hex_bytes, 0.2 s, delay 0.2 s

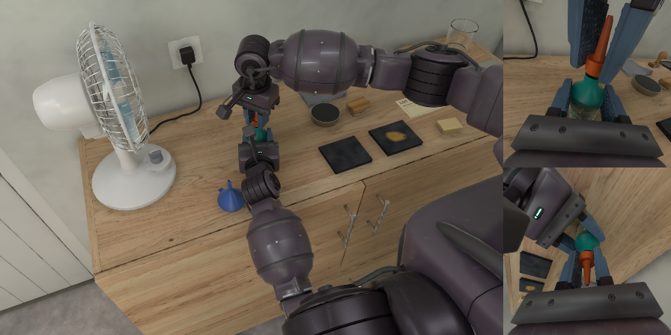R -16 626 662, 1 100 1, -85 0 52, 23. L -17 685 659, -3 9 100, 100 0 3, 47. Camera 745, -4 77 63, 100 5 0

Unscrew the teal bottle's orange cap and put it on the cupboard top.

6AD7BA80A8017FB9CCFFC7FE7FB7FE80080080030E
